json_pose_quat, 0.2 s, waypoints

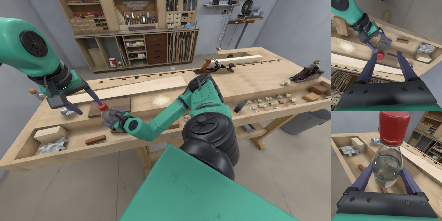R 513 -208 1041, 93 -4 -35, 2 -99 14, 71. L 468 -148 1193, 18 -17 -97, 38 92 -9, 58. Camera 96 -68 1483, 35 -55 -76, -84 -54 0
{"right": {"position": [0.513, -0.208, 1.041], "rotation": [0.054, 0.822, 0.047, 0.565], "gripper": 0.071}, "left": {"position": [0.468, -0.148, 1.193], "rotation": [0.106, 0.190, 0.974, -0.067], "gripper": 0.058}}

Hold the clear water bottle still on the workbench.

{"right": {"position": [0.509, -0.181, 1.041], "rotation": [0.043, 0.815, 0.092, 0.571], "gripper": 0.062}, "left": {"position": [0.467, -0.147, 1.193], "rotation": [0.105, 0.204, 0.971, -0.062]}}
